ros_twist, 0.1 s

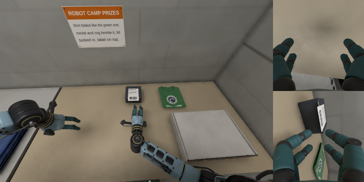R 489 -24 85, 97 -5 -23, 22 -18 96, 26, tips 18 -21 131, 19 21 132, -19 21 131, -19 -21 131. L 358 335 166, 21 3 -98, 16 -99 0, 99, tips 19 58 131, 19 -57 132, -19 -58 131, -19 58 131. Base. Head -3 49. Camera 130 -2 677, 66 -4 -75, -5 -100 0

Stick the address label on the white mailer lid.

right_twist: {linear: {x: 0.056, y: 0.033, z: -0.021}, angular: {x: -0.25, y: -0.26, z: -0.03}}
right_gripper: {position: 0.027}
right_thumb: {thumb_x: 0.000, thumb_y: 0.000, thumb_z: 0.000}
right_index: {index_x: 0.000, index_y: 0.000, index_z: 0.000}
right_middle: {middle_x: 0.000, middle_y: 0.000, middle_z: 0.000}
right_ring: {ring_x: 0.000, ring_y: 0.000, ring_z: 0.000}
left_twist: {linear: {x: 0.000, y: 0.000, z: 0.000}, angular: {x: 0.00, y: 0.00, z: 0.00}}
left_gripper: {position: 0.099}
left_thumb: {thumb_x: 0.000, thumb_y: 0.000, thumb_z: 0.000}
left_index: {index_x: 0.000, index_y: 0.000, index_z: 0.000}
left_middle: {middle_x: 0.000, middle_y: 0.000, middle_z: 0.000}
left_ring: {ring_x: 0.000, ring_y: 0.000, ring_z: 0.000}
cmd_vel: {linear: {x: 0.000, y: 0.000}, angular: {z: 0.00}}
head: {pan: 0.00, tilt: 0.00}
